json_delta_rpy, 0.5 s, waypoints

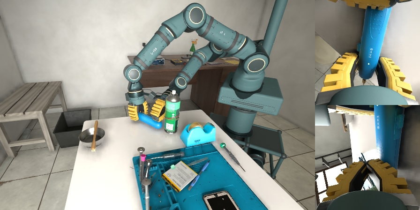R 358 601 56, 10 89 -44, -5 -44 -90, 0. L 456 579 19, -17 3 -98, 15 99 0, 33. Camera 75 1119 415, 42 -78 -46, -87 -48 3

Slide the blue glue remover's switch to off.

{"right": {"position": {"x": -0.5, "y": -0.5, "z": -10.8}, "rotation": {"roll": -0.7, "pitch": 0.0, "yaw": 0.0}}, "left": {"position": {"x": -6.9, "y": 2.4, "z": -0.9}, "rotation": {"roll": 0.0, "pitch": 0.1, "yaw": -0.1}, "grip": 0.35}}
